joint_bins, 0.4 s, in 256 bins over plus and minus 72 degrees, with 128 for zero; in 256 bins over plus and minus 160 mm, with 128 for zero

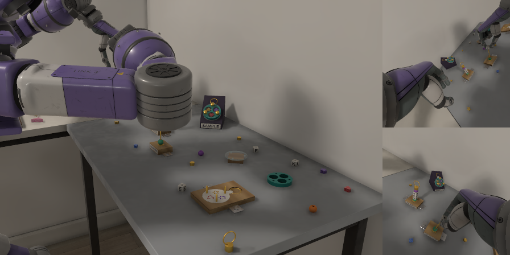R joints 120 40 -78 129 57 -86 85, 483 -34 916, -1 17 -98, 100 7 1, 2, tips 15 35 124, 16 59 125, 6 45 62, -10 43 56. L joints 128 77 -66 128 90 -79 30, 449 235 1002, 0 0 -100, -92 39 0, 31, tips 15 -24 124, 24 -70 125, 7 -70 126, -10 -40 66. Torso joints 301. Base. Camera 98 -922 1214, 45 83 -34, 88 -47 0

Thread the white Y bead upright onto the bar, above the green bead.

126 128 127 128 126 129 129 0 128 128 128 128 128 128 128 128 128 128 128 128 128 128 128 128 128 128 128 82 128 128 128 128 128 128 128 128 128 128 128 128 128 128 128 128
